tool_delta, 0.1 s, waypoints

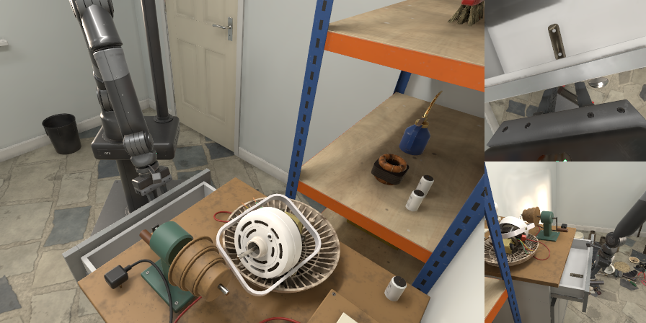R -237 725 720, 25 94 -23, -67 0 -74, 34. Camera 1533, 2 60 80, 100 -4 0

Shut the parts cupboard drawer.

R510499503500500500499
